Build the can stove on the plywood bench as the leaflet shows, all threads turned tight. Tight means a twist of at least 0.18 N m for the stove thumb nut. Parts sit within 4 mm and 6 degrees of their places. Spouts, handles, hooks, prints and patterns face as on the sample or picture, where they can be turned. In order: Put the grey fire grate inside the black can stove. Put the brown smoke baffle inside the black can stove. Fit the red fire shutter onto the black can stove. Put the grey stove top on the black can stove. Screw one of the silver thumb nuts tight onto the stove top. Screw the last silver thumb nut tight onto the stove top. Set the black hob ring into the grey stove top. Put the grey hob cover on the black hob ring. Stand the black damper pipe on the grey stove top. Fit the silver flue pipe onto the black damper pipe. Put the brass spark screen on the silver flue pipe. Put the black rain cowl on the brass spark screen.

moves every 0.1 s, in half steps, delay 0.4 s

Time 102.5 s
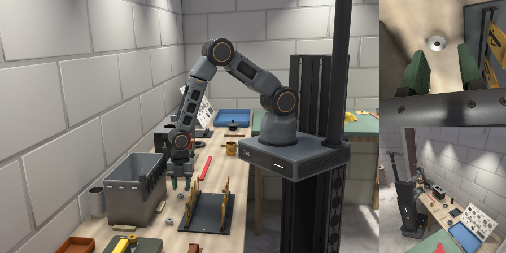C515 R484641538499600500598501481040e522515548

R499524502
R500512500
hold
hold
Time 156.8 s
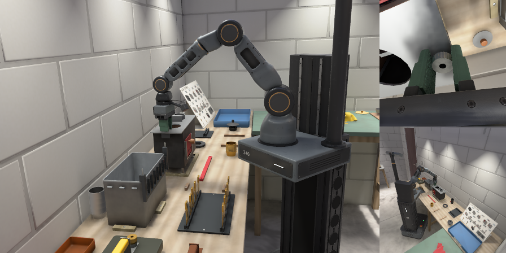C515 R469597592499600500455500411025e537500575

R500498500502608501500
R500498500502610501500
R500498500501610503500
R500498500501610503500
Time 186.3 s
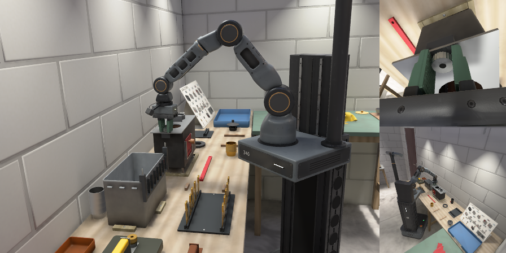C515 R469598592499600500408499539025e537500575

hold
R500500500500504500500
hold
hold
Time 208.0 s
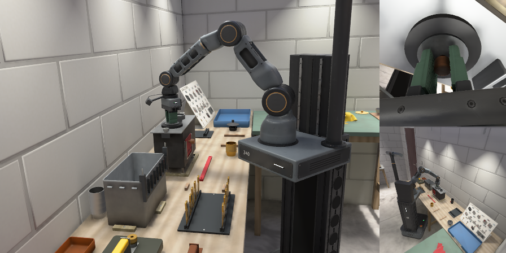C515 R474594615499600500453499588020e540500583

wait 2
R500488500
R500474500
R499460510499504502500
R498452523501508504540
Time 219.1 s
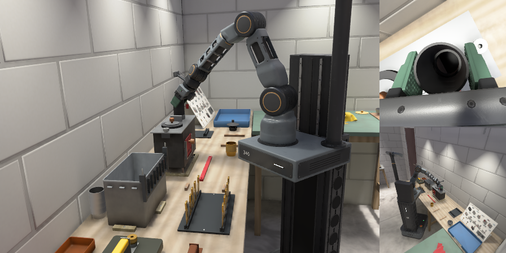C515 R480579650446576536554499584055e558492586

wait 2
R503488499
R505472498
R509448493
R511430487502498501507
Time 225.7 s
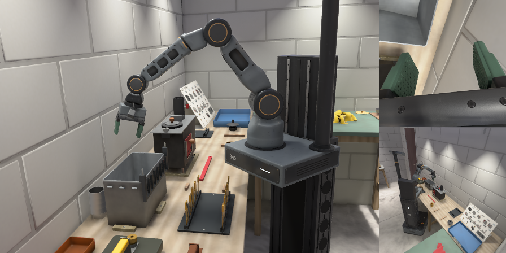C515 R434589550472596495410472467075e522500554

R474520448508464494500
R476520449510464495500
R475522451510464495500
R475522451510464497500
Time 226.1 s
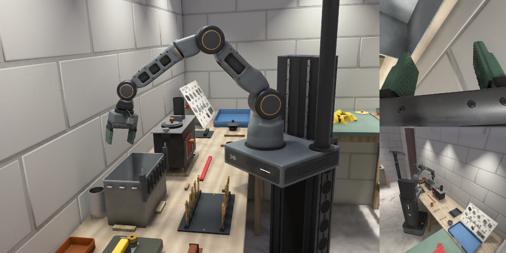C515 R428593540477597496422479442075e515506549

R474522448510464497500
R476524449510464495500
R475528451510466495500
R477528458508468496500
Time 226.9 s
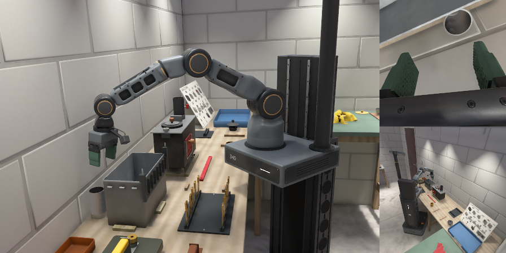C515 R417603518486599501463496407075e501525537

hold
hold
R500512500
R497528501
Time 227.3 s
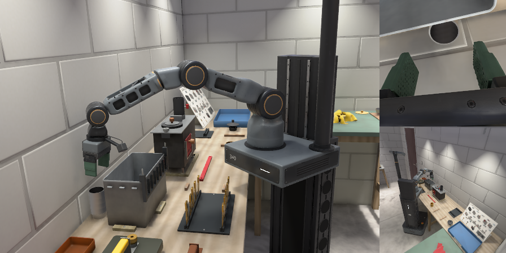C515 R414608512488599503476500403075e498533533

R495546502
R495556502500502500500
R497556501
R497552501
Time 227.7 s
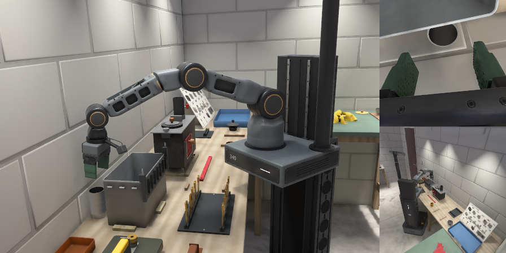C515 R414610512488599503477500403075e498534533

R497546501
R497540501
R498532499
R500526500
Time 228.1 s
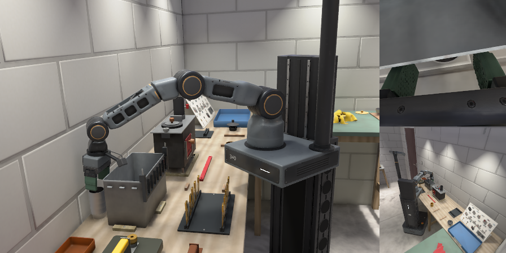C515 R413622512488599503476500403075e495541533

hold
R500504500
hold
R500500500500500500467
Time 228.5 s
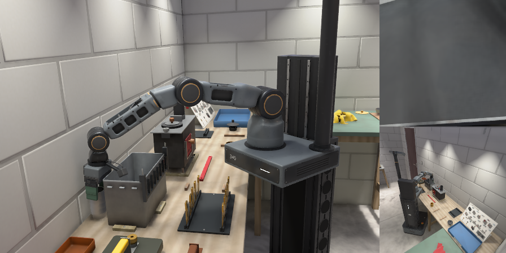C515 R413630512488599503476500403075e494547532

hold
hold
hold
hold
hold
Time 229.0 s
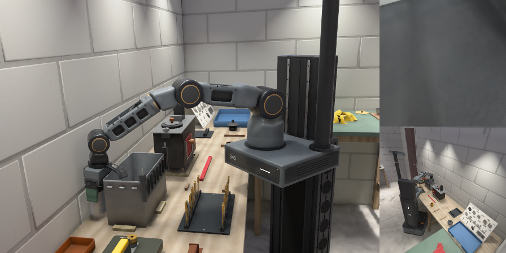C515 R413631512488599503476500403075e494548532

hold
hold
hold
hold
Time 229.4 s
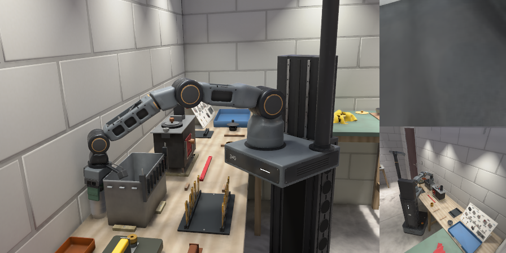C515 R413631512488599503476500403055e494548532

R500486500
R500470500
R503442499
R504422499
R506404500
R508400503500500500500
R511398506
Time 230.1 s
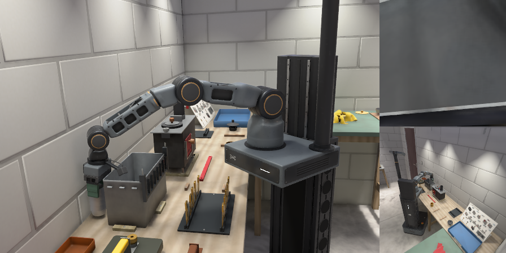C515 R413627512488599503476500403055e494546532

R514398514
R518396521
R522400529
R526404539
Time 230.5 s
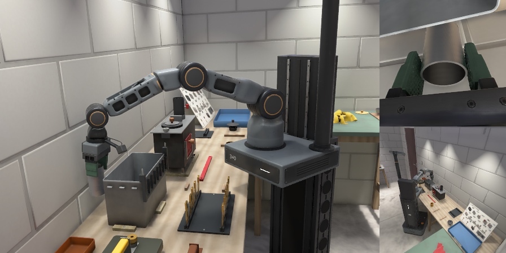C515 R414607513487599503476499403055e498534533

R529408549
R534418561
R537426570
R540440580
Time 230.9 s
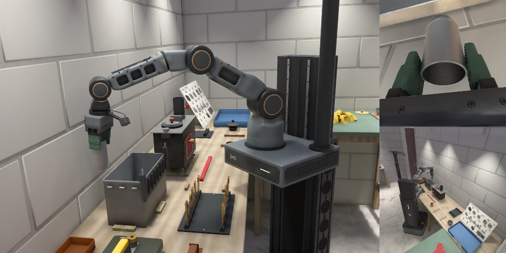C515 R418585518487599503476499403055e504520537

R541450587
R542462591
R545468594
R546474597
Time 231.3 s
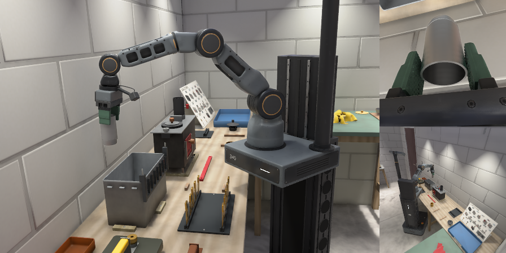C515 R426568531487599502476499403055e513507544

R546476597500498500500
R546476597
R545476594
R547476595
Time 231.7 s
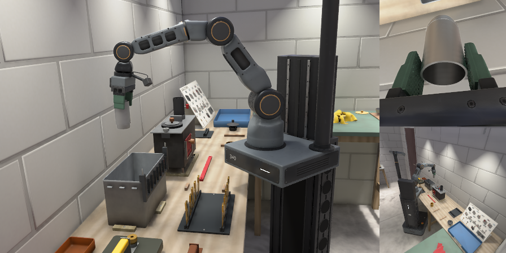C515 R435560551487599503476499403055e524498552

R547476595
R546476597
R546476597
R545476594503500499500
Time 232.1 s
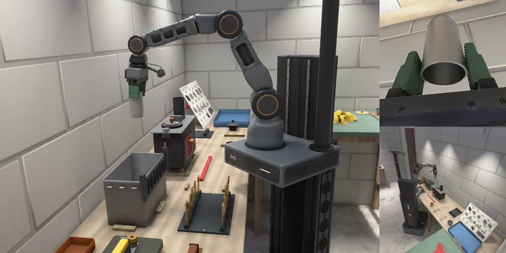C515 R445555572487599502477499403055e534493558

R545476594
R545476594
R546476597
R546476597
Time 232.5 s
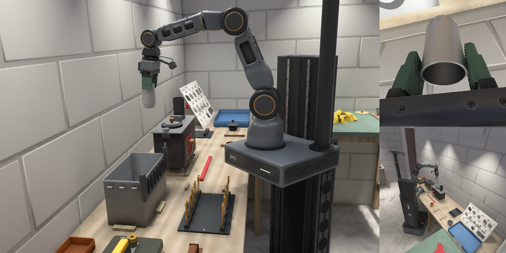C515 R456550592487599502477499403055e541490563

R547478595
R545480594
R545486594500498500500
R546494593
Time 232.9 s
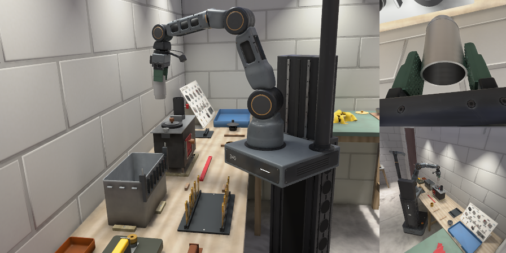C515 R466545613487599503477500403055e545489567

R543504587
R535520574
R526532558
R514530533
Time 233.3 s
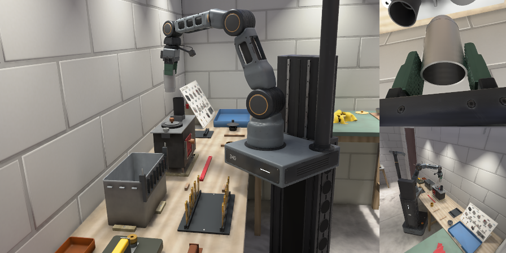C515 R476541633487599503478500402055e545491574

R507524511
R502514501
R500504500
hold
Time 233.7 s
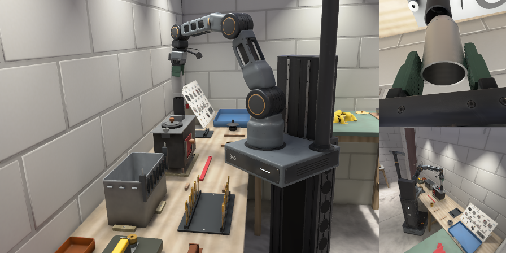C515 R483546648487599503478500402055e544493581

hold
R498508499
R498516499
R498520499
R498520499
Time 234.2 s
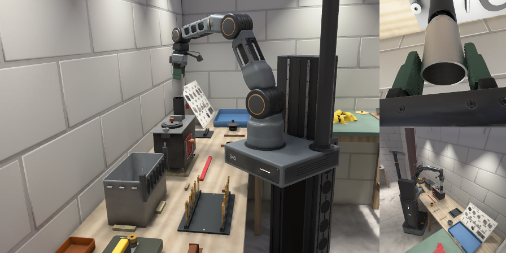C515 R484548649488599503478500402055e544494582

R500518500
R500516500
R500516500
R500518500
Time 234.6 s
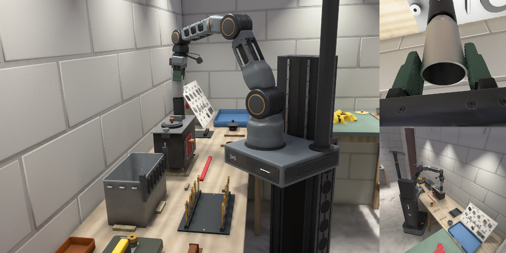C515 R483551649488599503478500402055e544494582

R500522500
R500524500
R497524501
R497520501
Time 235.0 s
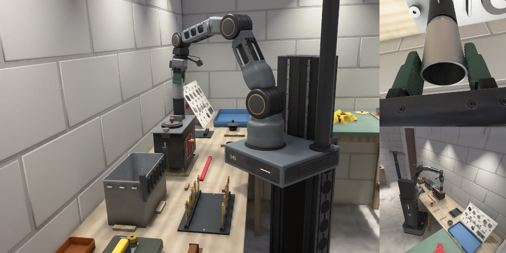C515 R483554649487599504478501402055e543494582

R500518500
hold
hold
R500514500
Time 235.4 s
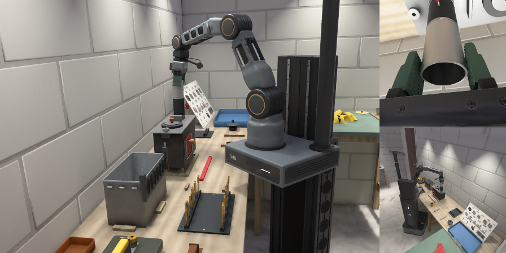C515 R483557649487599504478501402055e543494583

R500508500
R500502500
R500498500
hold
R500496500
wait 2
R500498500500500500516
hold
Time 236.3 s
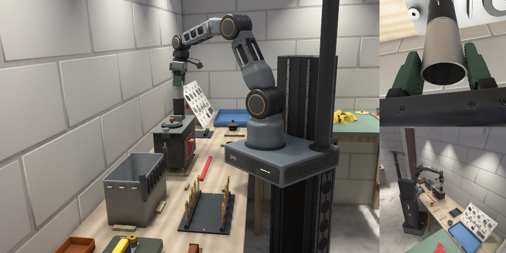C515 R483556649487599503478501402055e543494582

hold
hold
hold
hold
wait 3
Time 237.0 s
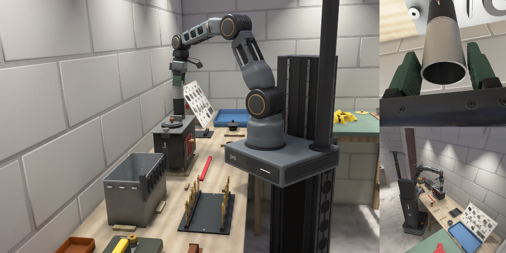C515 R483556649487599503478501402065e543494583

hold
R501486498
R503474499
R509470499501496498500
R519476500502492494500
R534490501504484489500
R546506501505476485508
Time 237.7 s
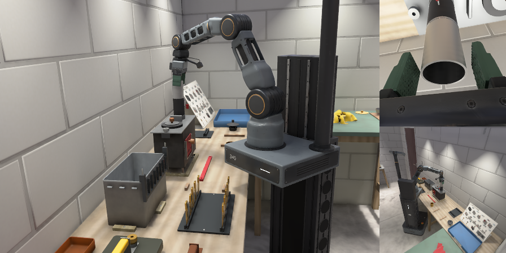C515 R483555649487599503478500402071e543494582

R554518502509470482500
R557526501509468480500
R559528502508470477500
R558530504508470477500
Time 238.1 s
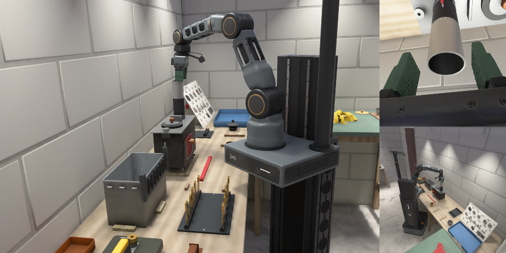C515 R487551649491600504484503401071e545493581

R558532504507468479500
R559534502509468480500
R559534502509468480500
R558536504507470479500
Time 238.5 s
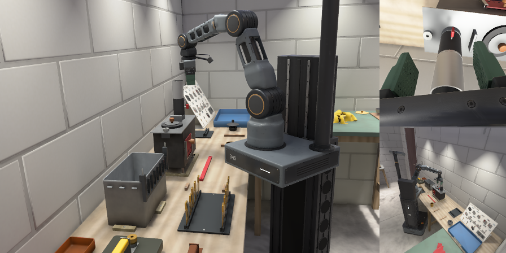C515 R499555649504599510508509401078e548491578

R559540506508470477500
R559544506510470478500
R559548506511472476500
R561554509511472476500
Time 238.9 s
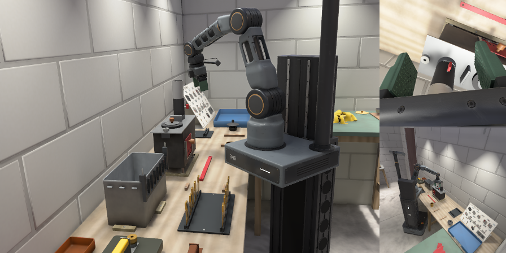C515 R512563649516597519532513406079e552489575

R560566511511472476500
R558574510511472476500
R552584508509474480500
R547594506507476481500
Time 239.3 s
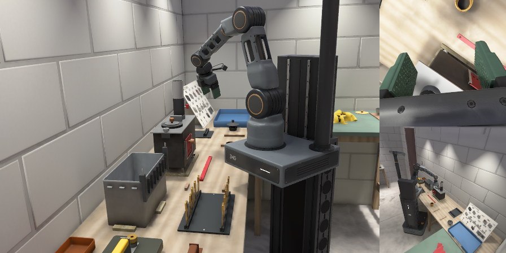C515 R525572651527592530554511417079e554488573

R537600503505478487500
R528602499503480492500
R518600496499486496500
R512596496499490497500
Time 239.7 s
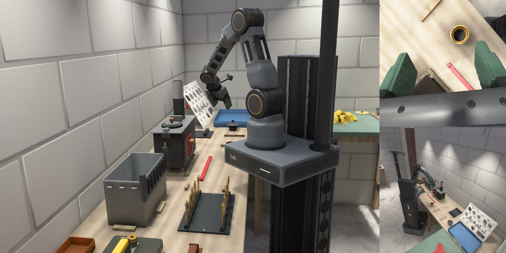C515 R537588653534584542572506431079e553490578

R505584498
R503572497500496500500
R503552499
R502534501
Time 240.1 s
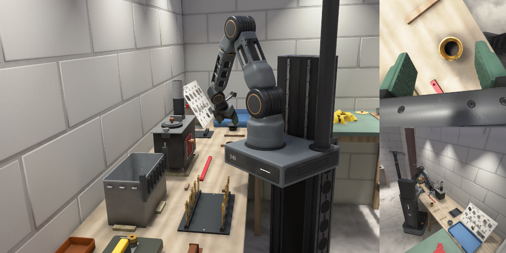C515 R544610653534581548581501441079e547497591

R500516500
hold
hold
hold
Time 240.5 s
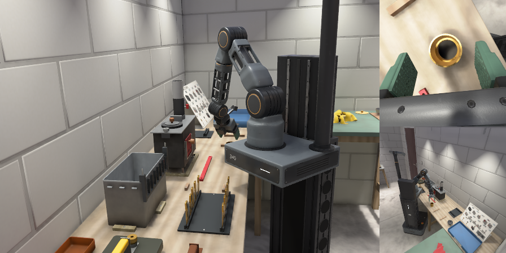C515 R545626652533581549583500444079e542506601

R503508503
R504520506
R507536509498500499500
R509546512
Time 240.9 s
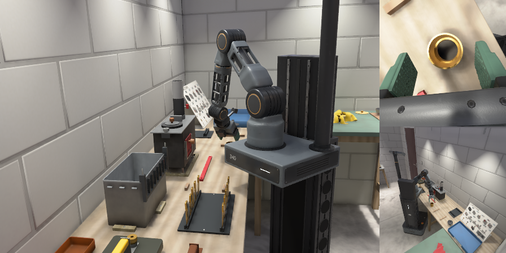C515 R545628652532581549583500444079e541507603

R509544510
R507536509
R504528506
R502520505
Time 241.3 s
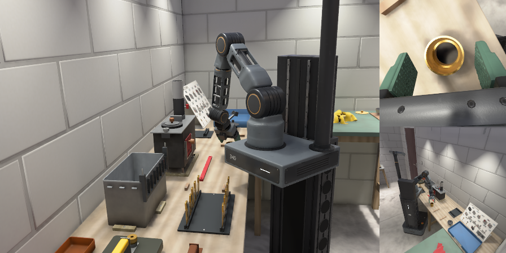C515 R546634654533581548583500444079e540511606

R501510503
hold
R500500500
R500500500500500500464
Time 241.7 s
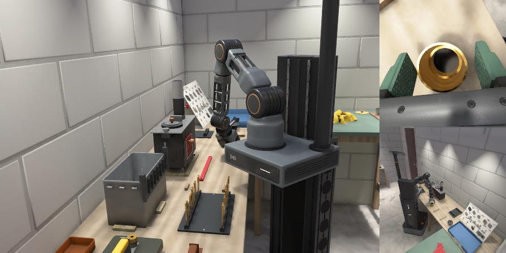C515 R547641655533581548583500444079e539517612

hold
hold
hold
hold
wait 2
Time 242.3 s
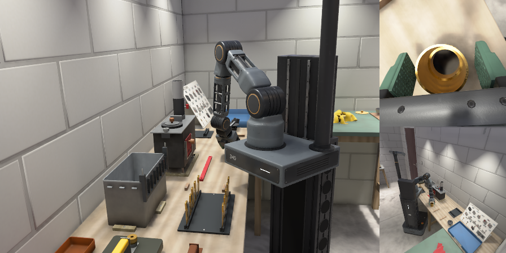C515 R548642655533581548583500444079e539519613

hold
hold
hold
R500486500
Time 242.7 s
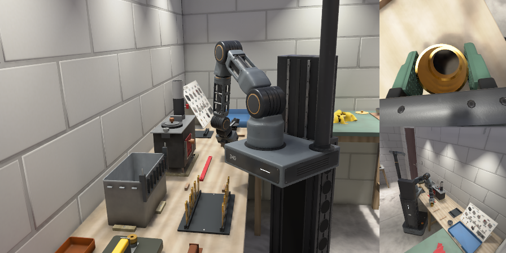C515 R548642655533581548583500444054e539519613

R500468500
R500444500
R500424500
R497410501501498498500
R496404501
R493400502
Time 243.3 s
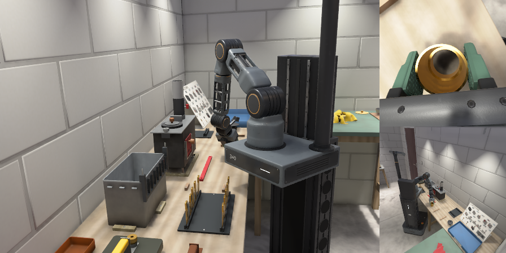C515 R548639656533581548583500444054e540516611

R492398504502498501500
R489398502501496498500
R487398502501496498500
R482396502500496500500
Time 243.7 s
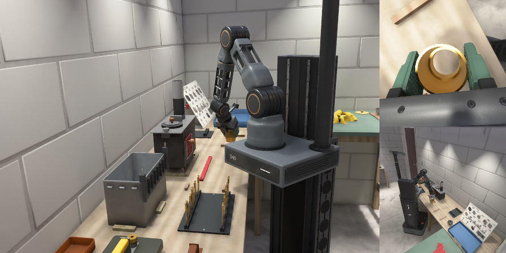C515 R547620656533581549584500445054e545503599

R478396501500494500500
R475396500501492498500
R468398499501490498500
R462402499498488499500
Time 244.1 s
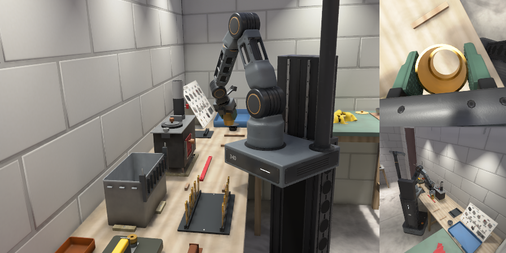C515 R545598656532580551585500447054e552492583

R456404497497486501500
R449406495499484502500
R443410493500482500500
R433418491498478499500
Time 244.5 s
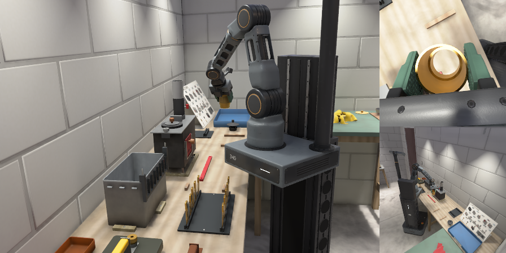C515 R539575656529580553588500452054e559487569

R422426492498476499500
R413436493499472502500
R407446493499470502500
R407454493500470500500
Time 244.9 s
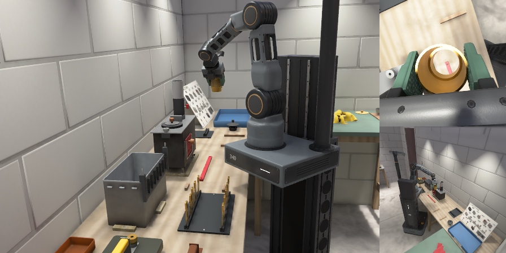C515 R529555655523580555593500462054e562485562

R405458492500470500500
R407466493499470502500
R411478494499472502500
R423498496500476500500
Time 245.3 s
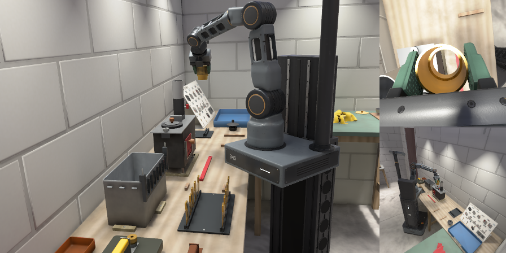C515 R510540653511581558598500482054e561486562

R437516497500480500500
R465524498502488501500
R485522499
R498512499
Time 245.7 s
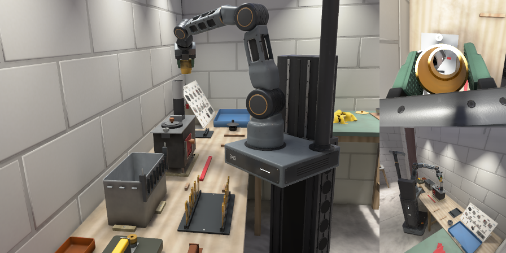C515 R491533652498581559600500503054e555487566

R500504500
hold
hold
R500508500
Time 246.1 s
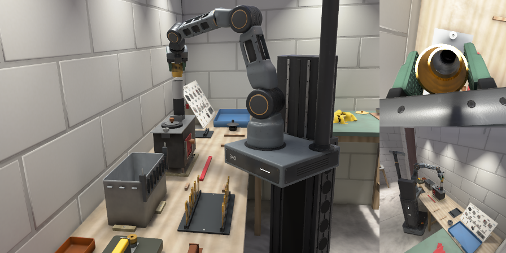C515 R482537651493581559599499513054e550488568

R500516500497500501500
R500522500
R500522500
R500518500
R501516498
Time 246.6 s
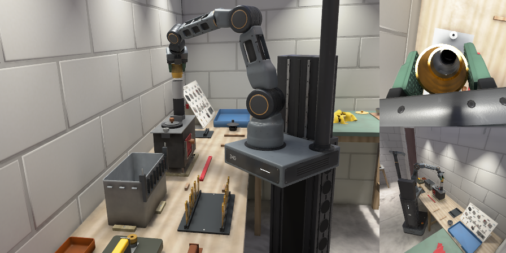C515 R482538651493581559599499513054e550488568

R501518498
R500520500
R500520500
R500522500
